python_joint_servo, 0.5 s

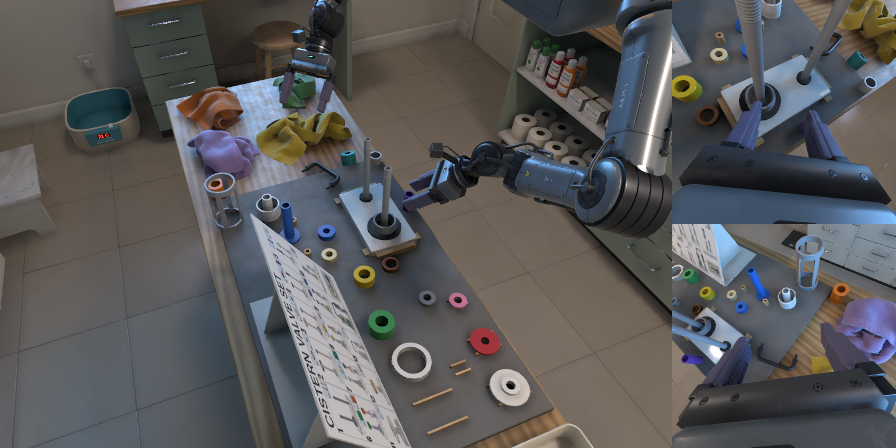R joints 46 74 -83 115 -15 -9 -115, 464 -245 1001, 51 52 -68, 71 -71 0, 94. L joints 44 43 -125 117 39 -42 -134, 300 59 897, 56 -47 -68, -64 -77 0, 58. Torso joints 651. Base. Camera 741 789 1697, -22 -65 -73, -94 35 -2
right.servo_j([0.806, 1.290, -1.449, 2.002, -0.260, -0.151, -2.011])
right.gripper.move(0.094)
left.servo_j([0.776, 0.751, -2.175, 2.050, 0.682, -0.728, -2.336])
left.gripper.move(0.058)
torso.move(0.651)
base.move(0.000, 0.000, 0.000)

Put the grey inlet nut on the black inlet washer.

right.servo_j([0.837, 1.291, -1.486, 2.003, -0.251, -0.151, -2.006])
left.servo_j([0.783, 0.993, -2.153, 2.004, 0.560, -0.462, -2.265])
